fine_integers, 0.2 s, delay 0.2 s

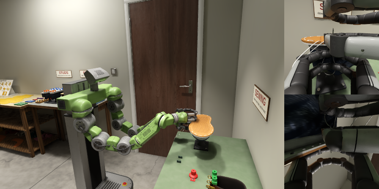R 763 90 1024, 69 72 0, -72 69 0, 0, tips 18 -7 130, 18 5 130, -18 6 129, -18 -6 129. L 765 85 950, 98 -19 0, -19 -98 1, 0, tips 18 8 130, 18 -5 130, -18 -6 130, -18 6 130. Base. Camera 890 -1037 1444, -40 89 -24, 92 40 -5
76348,9025,102375,-6327,14804,6345,0,1842,-716,12971,1842,529,12961,-1842,615,12934,-1842,-623,12929,76460,8538,94954,21248,-1916,21142,0,1817,756,12964,1842,-514,12997,-1842,-569,13030,-1842,627,13023,0,0,0

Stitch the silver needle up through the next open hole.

76186,8828,102365,-6326,14801,6346,47,1842,-403,12851,1842,129,12861,-1842,176,12730,-1842,-185,12725,76468,8536,94947,21249,-1919,21143,0,1818,545,12817,1842,-209,12794,-1842,-142,12746,-1842,197,12740,-9,12,3
